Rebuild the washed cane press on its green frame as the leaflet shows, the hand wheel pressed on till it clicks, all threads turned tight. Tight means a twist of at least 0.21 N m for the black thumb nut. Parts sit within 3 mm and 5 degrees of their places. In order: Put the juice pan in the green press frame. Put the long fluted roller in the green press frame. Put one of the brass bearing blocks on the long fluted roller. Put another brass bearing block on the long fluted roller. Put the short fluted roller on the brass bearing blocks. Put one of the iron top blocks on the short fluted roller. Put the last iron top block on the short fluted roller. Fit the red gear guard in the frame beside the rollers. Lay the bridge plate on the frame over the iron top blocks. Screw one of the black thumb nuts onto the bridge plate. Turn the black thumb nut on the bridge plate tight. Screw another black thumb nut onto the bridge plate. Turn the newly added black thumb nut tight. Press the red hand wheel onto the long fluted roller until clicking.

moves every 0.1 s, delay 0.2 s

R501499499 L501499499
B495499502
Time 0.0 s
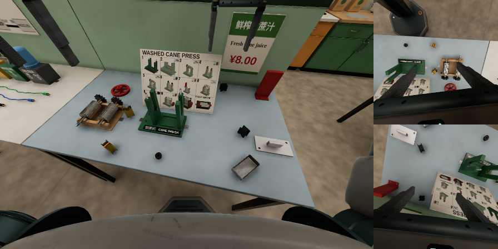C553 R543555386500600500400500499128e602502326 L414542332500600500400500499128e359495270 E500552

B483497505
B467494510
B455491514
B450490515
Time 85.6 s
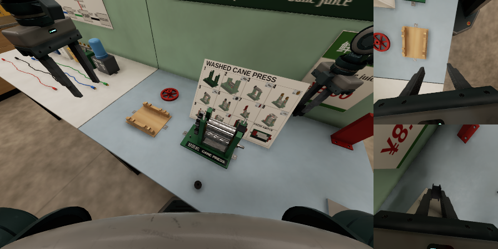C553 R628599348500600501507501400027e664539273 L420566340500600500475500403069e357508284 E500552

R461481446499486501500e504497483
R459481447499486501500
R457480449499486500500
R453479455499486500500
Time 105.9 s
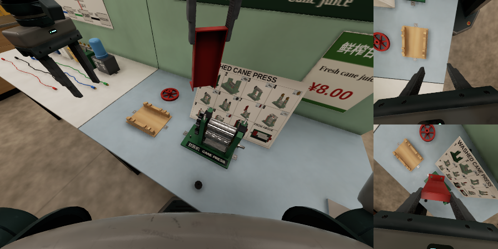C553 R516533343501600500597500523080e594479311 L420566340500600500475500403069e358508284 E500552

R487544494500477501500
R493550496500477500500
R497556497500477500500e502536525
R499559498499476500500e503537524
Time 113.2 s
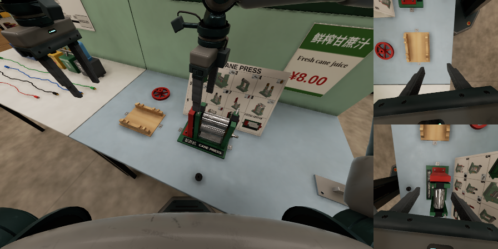C553 R517575335500600500549500587097e602504326 L420566339500600500475500403069e357508283 E500552

B476538428
B478536432
B480532440
B483526450
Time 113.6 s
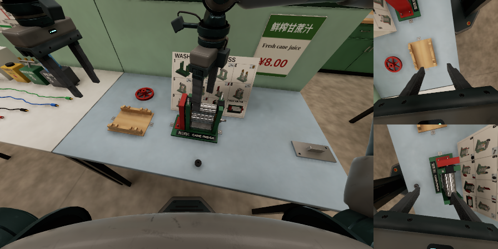C553 R518575335500600500549500587097e602504327 L420566340500600500475500403069e357508284 E500552

B488519462
B492512476
hold
hold
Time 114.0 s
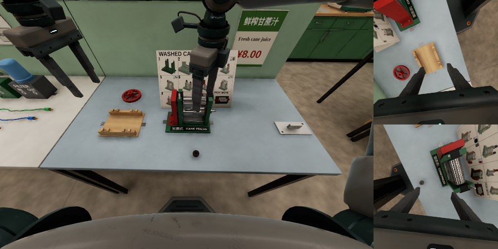C553 R518575335500600500549500587097e603504327 L421566340500600500475500403069e358508284 E500552

R503500499500501500497 B500500500
R511502500500506500500
R520505501500512500496
R531508503500518500500
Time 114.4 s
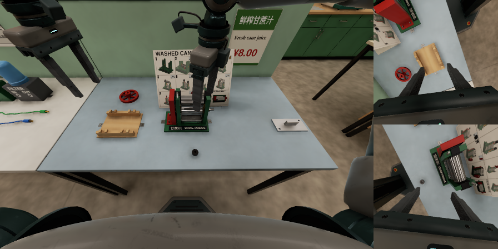C553 R518575335500600499550500587094e602504326 L421566340500600500475500403069e357508284 E500552

R538511504500521500496e533507486
R541512505500523500500e535507484
R541512505500524500496e534507483
R540512505500524500500
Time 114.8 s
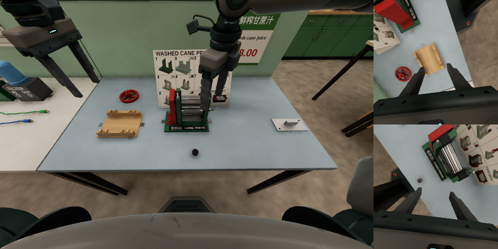C553 R527578337500600499565501576086e611506324 L421566340500600500475500403069e358508284 E500552

R540512505500523500496
R540512505501523500500
R541512505500523499496e530510481
R541511505500524499500
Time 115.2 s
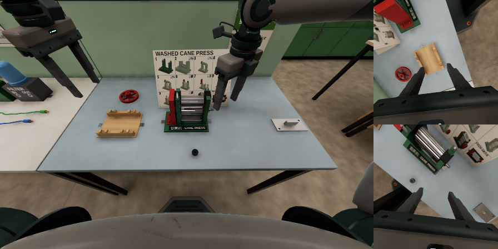C553 R540582339499600499584501555078e623509317 L420566340500600500475500403069e357508284 E500552

R540511505500524499496
R540511505501524500500
R540512505501523500496
R540512505500523500500e524512479
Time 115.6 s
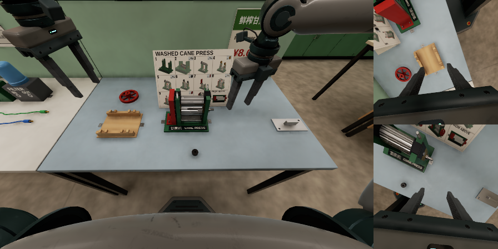C553 R554587341499600499596501529070e634513310 L420566340500600500475500403069e357508284 E500552

R540512505500523499496
R540511505500523499500
R540512505500523499500
R540512505500524500500
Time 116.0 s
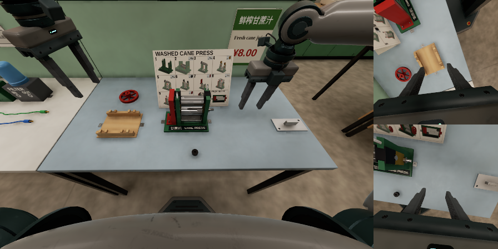C553 R568591343499600500600501501062e643518302 L420566340500600500475500403069e357509284 E500552

R540512505500524500496
R540511505500524500500e516512480
R540512505500523499500e514510481
R539511505501523499500
